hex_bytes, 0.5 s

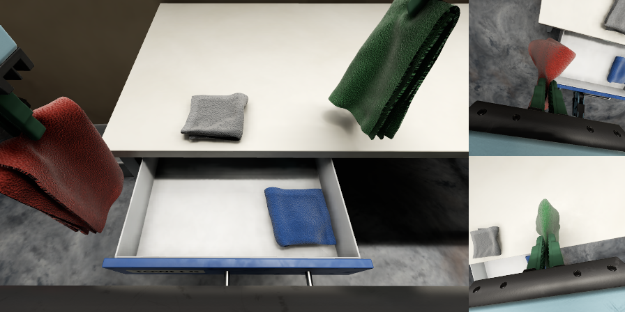R 277 143 367, -1 93 37, 100 0 1, 8. L -262 210 184, 0 100 0, 100 0 -1, 8. Base. Head 0 56. Camera 1206, 0 83 56, 100 0 0

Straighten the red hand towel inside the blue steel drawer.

800800800800800800F6A80072DAB788B7F8802F61800800800800800
